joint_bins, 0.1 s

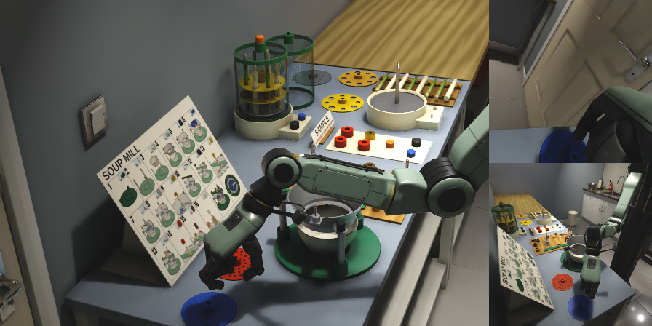R joints -32 30 78 15 -73 -22, 621 425 78, 1 3 -100, 57 82 3, 25, tips 22 26 128, 22 87 130, 8 52 90, -14 48 80. Torso joints 707. Base. Camera -66 1457 1059, 46 -74 -49, -87 -50 -6

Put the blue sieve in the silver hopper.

129 135 110 130 138 124 54 128 128 128 128 128 128 128 128 128 128 128 128 128 128 128 128
